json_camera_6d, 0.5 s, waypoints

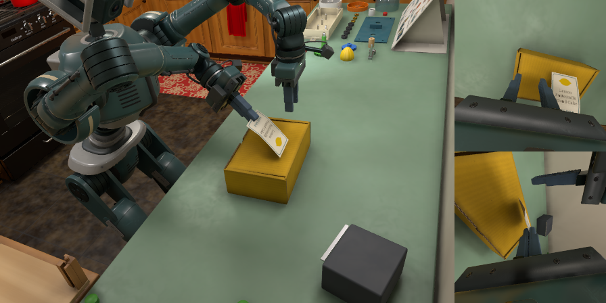R 61 -84 932, 69 72 -13, 45 -56 -70, 0. L 164 -125 978, 12 79 60, -38 59 -71, 36. Base. Camera 675, -12 -79 -61
{"right": {"position": [0.061, -0.084, 0.932], "rotation": [0.572, -0.420, 0.704, 0.449, -0.557, -0.698], "gripper": 0.000}, "left": {"position": [0.164, -0.125, 0.978], "rotation": [0.918, 0.138, -0.372, -0.378, 0.592, -0.712], "gripper": 0.036}, "base": [0.000, 0.000, 0.000]}

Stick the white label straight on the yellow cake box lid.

{"right": {"position": [0.054, -0.056, 0.959], "rotation": [0.572, -0.421, 0.704, 0.450, -0.557, -0.698], "gripper": 0.000}, "left": {"position": [0.164, -0.125, 0.978], "rotation": [0.918, 0.138, -0.372, -0.378, 0.592, -0.712], "gripper": 0.036}, "base": [0.000, 0.000, 0.000]}
